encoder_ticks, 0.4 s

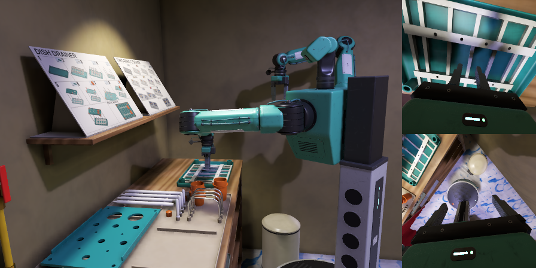R joints 162 37 -131 121 -39 79 -123, 399 -180 425, 0 0 -100, 0 -100 0, 110. L joints 88 36 -104 92 87 -75 93, 624 186 57, 1 1 -100, 59 -80 0, 32. Torso joints 602. Base. Camera -530 1232 546, 74 -64 -19, -66 -75 -4
3893,2470,552,3421,1608,2944,647,110,3047,2460,867,3094,3034,1196,3105,32,602,0,0,2048

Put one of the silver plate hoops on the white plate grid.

3897,2469,553,3416,1613,2951,643,110,3107,2586,864,3244,3053,1161,3124,30,597,0,0,2048
